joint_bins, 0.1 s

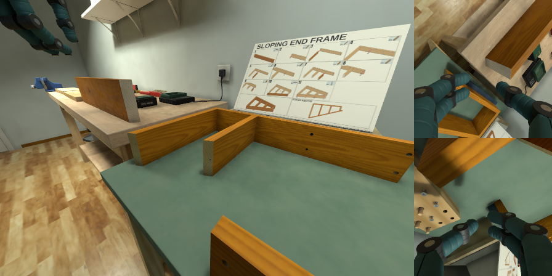R joints 87 109 -108 78 -22 57 24, 411 -568 119, 36 44 -82, -44 86 27, 12, tips 0 -15 146, 12 14 146, -12 14 147. L joints 129 88 -100 120 -94 67 66, 515 274 295, 53 1 -85, 85 10 52, 35, tips 0 27 145, 12 -26 146, -12 -26 147. Torso joints 457. Base. Head 0 25. Camera 198 0 235, 91 0 -42, 0 -100 0

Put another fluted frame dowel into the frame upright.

139 117 108 112 149 125 130 26 128 128 128 128 128 128 128 128 128 128 128 128 128 128 128 128 72 128 128 128 128 128 128 128 128 128 128 128 128 128 128 128
